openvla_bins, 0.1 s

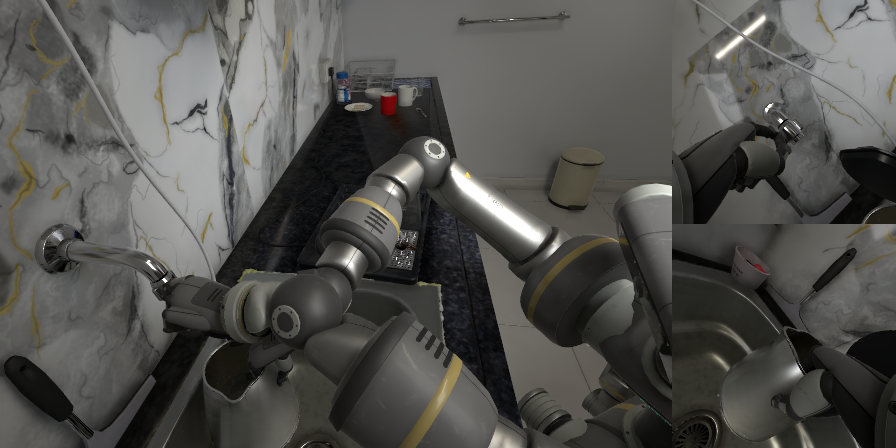R -101 259 587, 5 82 57, -99 10 -6, 0, tips 12 32 104, 15 44 104, 3 42 105, -11 42 103, -23 56 91. L -192 126 468, -50 59 63, 80 60 8, 0, tips 28 -65 79, 22 -83 104, 4 -34 54, -8 -32 49, -18 -31 46. Camera 588, -7 -83 -56

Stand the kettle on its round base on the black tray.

128 128 128 128 128 128 1 128 128 128 128 128 128 128 128 128 128 128 128 128 128 128 134 127 125 128 128 128 0 128 128 128 128 127 127 128 128 128 128 128 128 128 128 128
